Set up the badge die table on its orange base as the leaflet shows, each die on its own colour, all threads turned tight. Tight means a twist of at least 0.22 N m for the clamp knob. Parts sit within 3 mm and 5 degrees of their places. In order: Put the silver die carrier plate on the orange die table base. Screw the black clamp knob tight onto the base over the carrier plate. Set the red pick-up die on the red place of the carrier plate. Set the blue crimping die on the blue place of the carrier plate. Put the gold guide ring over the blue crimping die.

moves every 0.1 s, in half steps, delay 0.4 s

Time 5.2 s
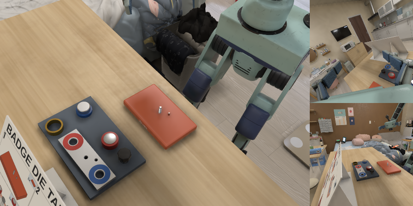C551 R508603401502508400402519500138e552522463

hold
R488506492506498502500
R471516477516498504500
R455524463526496507500
R445528455530494509500
R439532451534494511500
R439532453534496511500
R439530453534496511500
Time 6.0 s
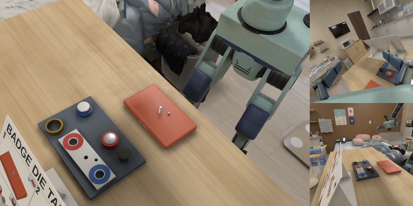C551 R504605397503516401401517500138e551521462

R439532453534496511500
R437532452536496511500
R437532452536496511500
R443526459530498511500
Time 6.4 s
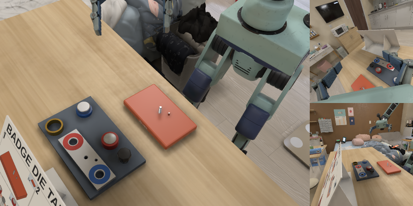C551 R490612387506539408401510497138e549522456

R453522465524498509500
R469516477518498506500
R480510486512500504500
R490504494
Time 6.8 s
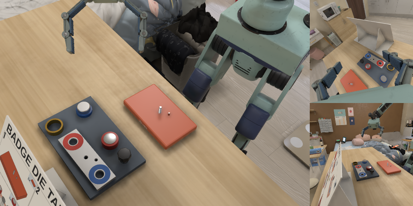C551 R477618376507561421400504494138e544524448

R496502498502502502500
hold
hold
R498514490508492502460
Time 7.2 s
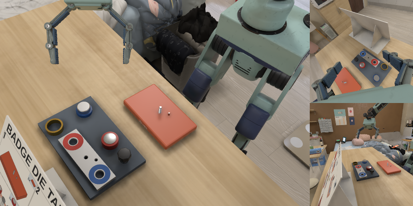C551 R471621371505570429400501493138e540526443

R497530478518484502460
R495548470524480503460
R495556470526480505500
R495560470526478507500
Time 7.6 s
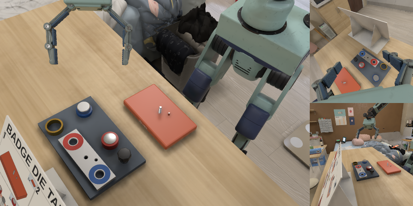C551 R470622371505571430400500493138e540526442

R493560470526478507460
R493560472526478509460
R495560472526478511462
R495560472526478513500
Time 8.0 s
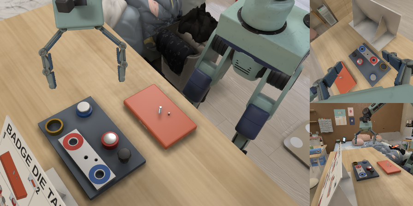C551 R469633365513583445403500478131e534532434

R495560474526478513500
R493562472524478513500
R493562472524478515500
R495562476522478517500
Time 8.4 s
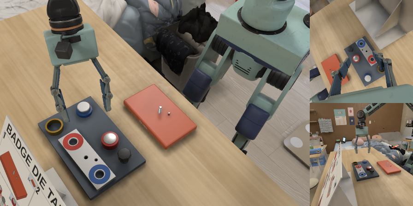C551 R468646358515593465408500461076e528541422

R495560476520478516500
R494552480518482514500
R496542486514486512500
R498526494510490510500
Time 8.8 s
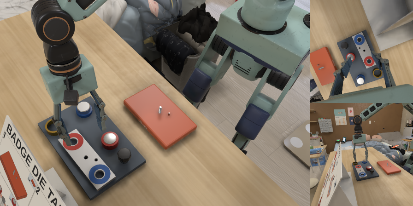C551 R467660352510598486416501445074e526551408

R498514498
R500506498
R500502500500500500500
hold
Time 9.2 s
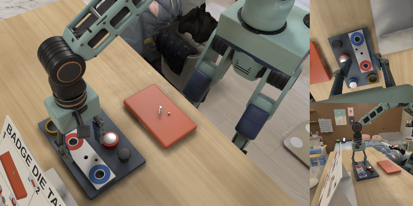C551 R466670348502600499424500435074e527559397

hold
R504504496
R506510492
R504520492500498500500
R502524496
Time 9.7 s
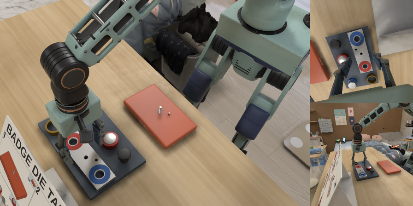C551 R466671348500600500425500434074e528560396

R500524500
R500522500
R500516500
R500508500
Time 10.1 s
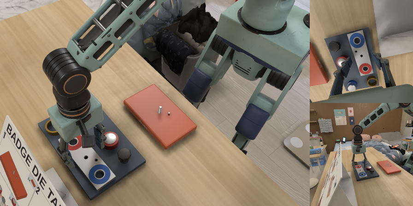C551 R467674347500600500426500433074e528562395

hold
hold
hold
R500500500500500500460
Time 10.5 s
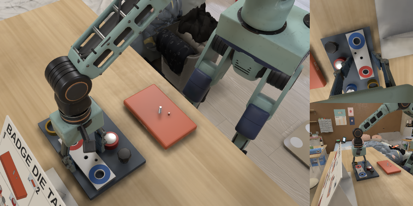C551 R467678347500600500426500433074e527564394

R500500500500500500460
R500500500500500500460
R500500500500500500460
R500500500500500500490
R500500500500500500490
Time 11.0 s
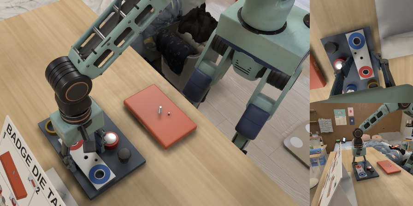C551 R467678347500600500426500433068e527564394

R500500500500500500490
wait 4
R500480500
R500460502
R508444508
R524442519
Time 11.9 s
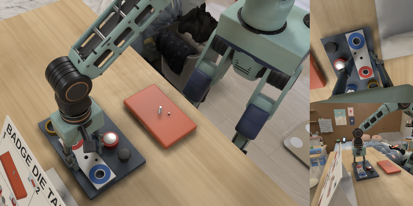C551 R467678347500600500426500433055e527564394

R543448533500502500500e531430529
R561458549e539422537
R569472558502502500500e545426537
R573480562
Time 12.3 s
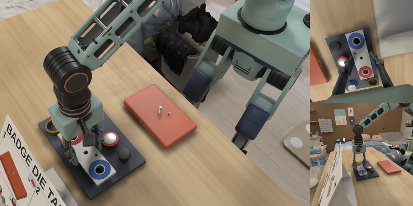C551 R467671348500600500426500433055e529559395

R575488564502502498500
R575494564
R575502564502502498500
R573506562
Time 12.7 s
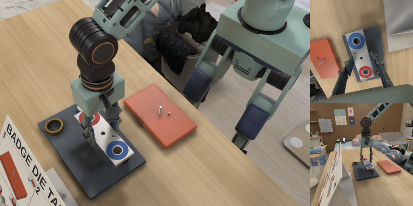C551 R479662357499600499425499434055e538543403

R573510562502502498500
R571512560
R561516549
R545518537502502500500
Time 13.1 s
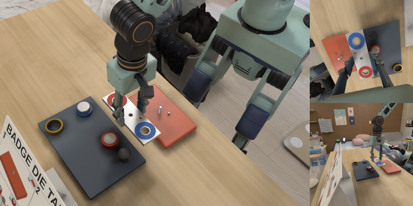C551 R495661371499600499424499435055e548531411

R525516523
R512510510
R504506502500500498500
hold
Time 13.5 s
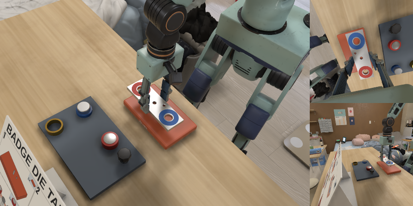C551 R510664384500600500423499436055e555525416

hold
hold
R498500496
R498504492
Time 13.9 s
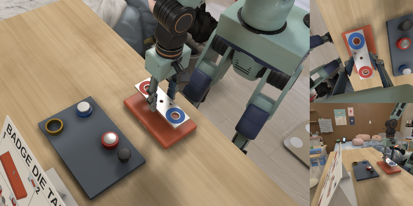C551 R514667387500600500422500437055e555525416

R498506492500498500500
R498504496
R500508500
R500512500
R500516500
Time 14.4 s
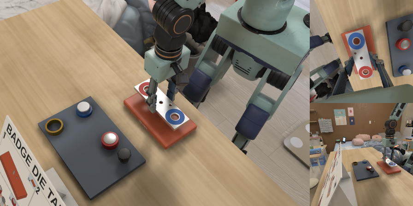C551 R514668386500600500422500437055e554525416

R500520500
R500520500
R500518500
R500516500
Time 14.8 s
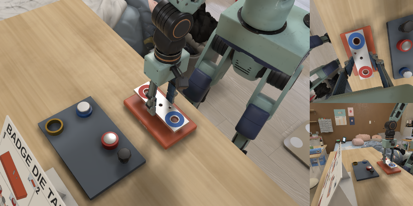C551 R514670386500600500423500436055e553526414

R500514500
R500506500
hold
hold
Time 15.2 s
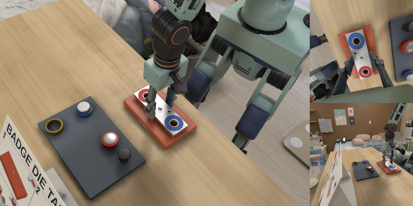C551 R514675386500600500423500436055e550529412

R500504500500500500510
hold
hold
hold
hold
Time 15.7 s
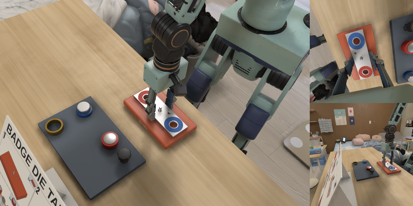C551 R514676386500600500423500436055e549529411

hold
R500480500500500500488
R498458498500498500500
R490450486500484500500
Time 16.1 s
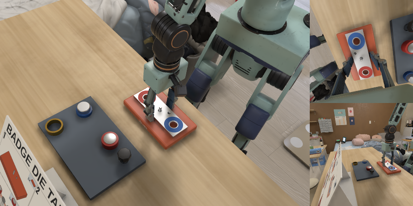C551 R514677386500600500423500436065e549530411

R479454465500468500500
R467464443500462500500
R456472425500462500500
R452484417500462500500e465530475
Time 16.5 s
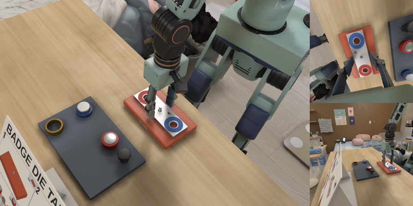C551 R513672385500600500423500436054e552527413

R450494415500462500500
R448500415498462500500
R454506421498458500500
R471506449498434500500
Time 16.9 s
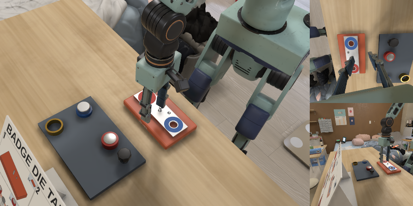C551 R507663374500600500443500418053e552528413

R490502484498410502500
R498498500496398502500
R500498502496396500500
R500500500498396500500
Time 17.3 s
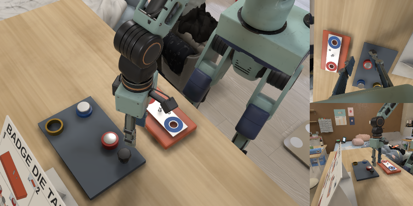C551 R496663355500600501470501405053e542537405

R500500500500398500500
R500500500500398500500
R498500500498396500500e471510529
R500498500498396500500
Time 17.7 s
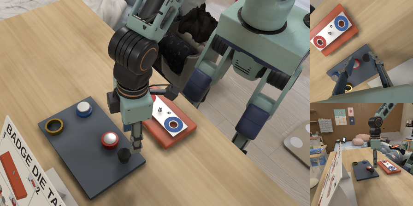C551 R495663353500600500542500409053e537539409

R498500498500402500500
R488508480500430500500
R477516463500462500500
R483518470500484500500
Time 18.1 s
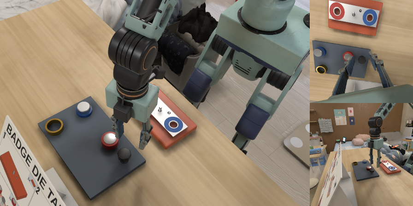C551 R495664353500600500594500466053e532540414

R492514484
R498506496
hold
hold
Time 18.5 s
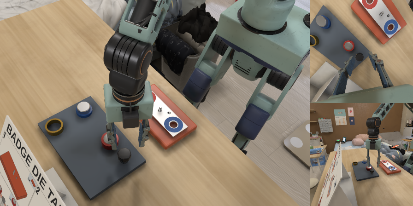C551 R492665349500600500598500519053e527546415

hold
R500516502500490500500
R500532504500484500500
R500534504500488500500
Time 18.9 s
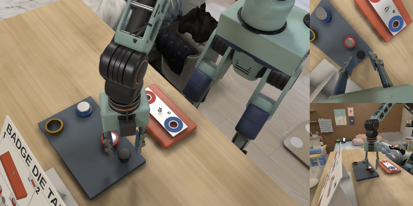C551 R491667347500600500598500521053e525548413

R500524502
R500514500
R500508498
hold
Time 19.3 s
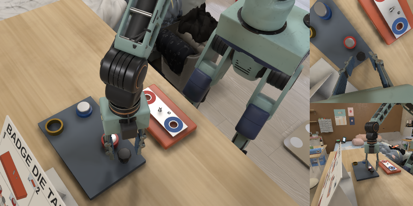C551 R491672348500600500596500528053e524550413

hold
hold
R500500500498500500460
R500500500500500500460
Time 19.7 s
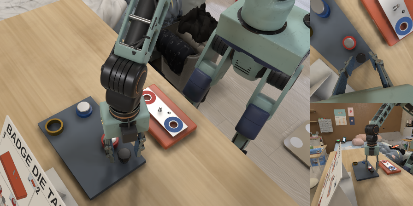C551 R491674348500600500596500529053e523551412

R500500502500500500460
R500500500500500500460
R500500500500500500490
R500500500500500500490
R500500500500500500490
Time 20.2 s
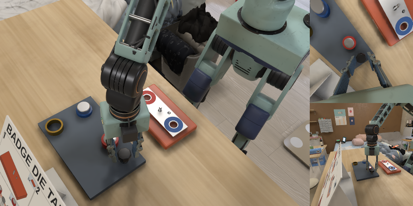C551 R491674348500600500596500529036e523551412

hold
hold
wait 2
R500482500
R502462504500498500500
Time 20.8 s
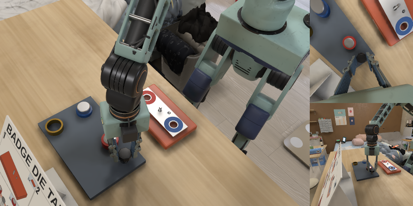C551 R491674348500600500596500529034e523551412

R512456520500484500500
R523462541500468500500
R537468561500462500500
R544470575500462498500e520450565
R548476581502462498500e524454565
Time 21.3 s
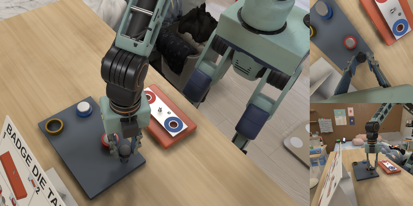C551 R492669348499600500595501531034e524549413

R548480583502460498500e531456561
R550486583502460498500e535460559
R544488577502458500500e533466555
R527494547502438500500e511486540
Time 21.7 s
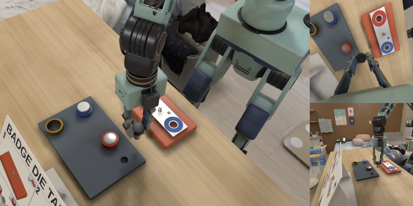C551 R500662362499600499583501556034e529538425

R510498516502418498500
R500502500502408498500
R498500498500406498500
R498498498500406500500
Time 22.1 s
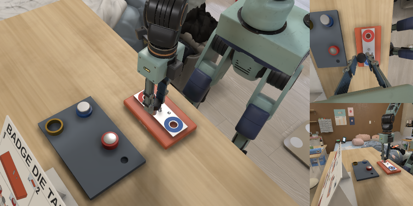C551 R510659379499600499560501580034e537529438

R498500500500408500500
R500500500500406500500
R500500500498406500500
R500500500500406500500
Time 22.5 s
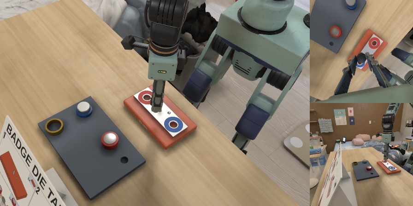C551 R510659380500600500494500600034e533531444

R500500504500412500500e473530529
R510502520500436500500
R521506539500462500500
R519508530500482500500
